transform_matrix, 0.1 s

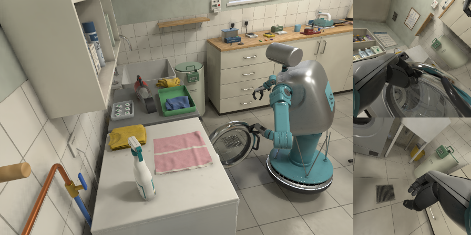R 457 -302 570, -2 0 -100, 100 0 -2, 24, tips 15 27 125, 21 66 125, 4 66 125. L 340 206 571, 68 -19 -71, -68 19 -71, 0, tips 14 -42 124, 22 -52 125, 4 -50 125. Base. Camera -31 1510 1555, 53 -66 -53, -81 -58 -10
right matrix: 0.005 1.000 -0.016 0.457 1.000 -0.004 0.004 -0.302 0.004 -0.016 -1.000 0.570; gripper: 0.024; thumb: 0.015 0.027 0.125; index: 0.021 0.066 0.125; middle: 0.004 0.066 0.125
left matrix: -0.270 -0.680 0.682 0.340 -0.963 0.191 -0.191 0.206 -0.001 -0.708 -0.706 0.571; gripper: 0.000; thumb: 0.014 -0.042 0.124; index: 0.022 -0.052 0.125; middle: 0.004 -0.050 0.125
base: 0.000 0.000 0.000

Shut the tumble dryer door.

right matrix: 0.004 1.000 -0.016 0.457 1.000 -0.004 0.004 -0.302 0.004 -0.016 -1.000 0.570; thumb: 0.015 0.027 0.124; middle: 0.004 0.067 0.125
left matrix: -0.259 -0.680 0.686 0.357 -0.966 0.185 -0.182 0.191 -0.003 -0.709 -0.705 0.571; thumb: 0.015 -0.045 0.123; index: 0.021 -0.050 0.125; middle: 0.004 -0.049 0.125
